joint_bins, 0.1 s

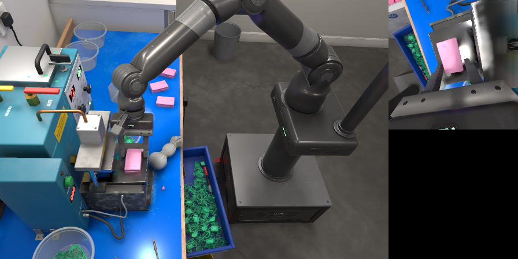R joints -1 49 37 73 -13 57 -57, 692 331 159, 0 31 -95, 100 -1 0, 54. Camera 591 801 856, -9 -62 -78, -100 4 8

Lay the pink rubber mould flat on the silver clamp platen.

128 128 128 128 128 128 128 111
